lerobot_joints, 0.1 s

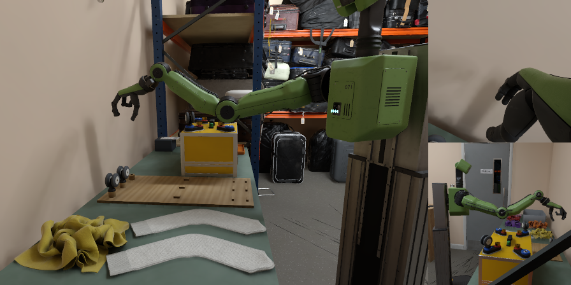R joints 68 26 56 -74 7, 733 -470 287, 19 -18 -96, 85 -45 26, 50, tips 15 14 124, 24 79 125, 6 79 125, -10 41 66. Torso joints 674. Base. Camera 758 615 391, -33 -92 -20, -94 34 0
{"j1.pos": 67.8, "j2.pos": 26.2, "j3.pos": 55.9, "j4.pos": -74.3, "j5.pos": 7.2, "grip.pos": 52, "thumb_x.pos": 14.7, "thumb_y.pos": 14.2, "thumb_z.pos": 124.2, "index_x.pos": 23.6, "index_y.pos": 79.3, "index_z.pos": 125.1, "middle_x.pos": 6.4, "middle_y.pos": 79.3, "middle_z.pos": 125.3, "ring_x.pos": -9.7, "ring_y.pos": 40.5, "ring_z.pos": 65.8, "t1.pos": 673.6, "forward.pos": 0.0, "left.pos": 0.0, "turn_left.pos": 0.0}

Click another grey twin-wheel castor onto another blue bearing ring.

{"j1.pos": 68.0, "j2.pos": 26.3, "j3.pos": 55.7, "j4.pos": -74.2, "j5.pos": 7.1, "grip.pos": 52, "thumb_x.pos": 14.8, "thumb_y.pos": 13.9, "thumb_z.pos": 124.3, "index_x.pos": 23.6, "index_y.pos": 79.5, "index_z.pos": 125.1, "middle_x.pos": 6.3, "middle_y.pos": 79.4, "middle_z.pos": 125.2, "ring_x.pos": -9.8, "ring_y.pos": 40.5, "ring_z.pos": 65.3, "t1.pos": 673.6, "forward.pos": 0.0, "left.pos": 0.0, "turn_left.pos": 2.7}
